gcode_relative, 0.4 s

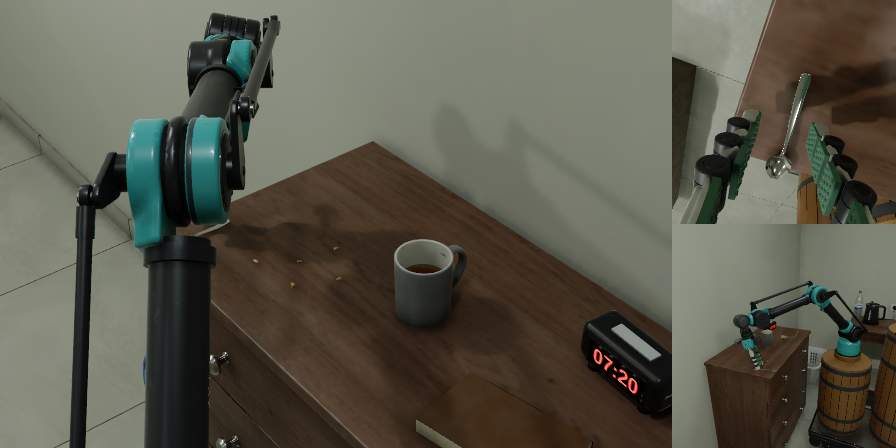R 629 588 46, -32 -6 -95, 18 -98 0, 40. Camera -15 -638 988, 48 66 -58, 80 -60 -3

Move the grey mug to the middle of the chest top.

G91 G1 X-2.2 Y-8.5 Z-14.7 A-0.1 B0.1 C-0.5 S27.5
